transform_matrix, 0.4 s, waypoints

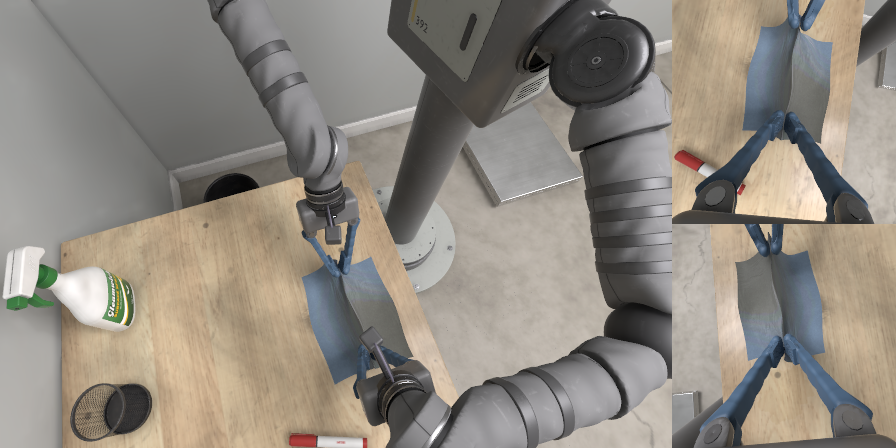R 448 213 911, 13 47 -88, 98 -21 3, 1. L 485 376 910, -7 -46 -89, -98 21 -3, 2. Camera 559 390 1583, -21 -35 -91, -85 52 0
right matrix: 0.175 0.976 0.125 0.448 0.858 -0.214 0.467 0.213 0.483 0.026 -0.875 0.911; gripper: 0.001
left matrix: -0.198 -0.977 -0.075 0.485 -0.864 0.210 -0.457 0.376 0.463 -0.026 -0.886 0.910; gripper: 0.002

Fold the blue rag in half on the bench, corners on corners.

right matrix: 0.136 0.971 0.197 0.470 0.868 -0.213 0.449 0.208 0.478 0.110 -0.871 0.976; gripper: 0.000
left matrix: -0.236 -0.972 -0.001 0.506 -0.855 0.208 -0.475 0.371 0.462 -0.112 -0.880 0.976; gripper: 0.000
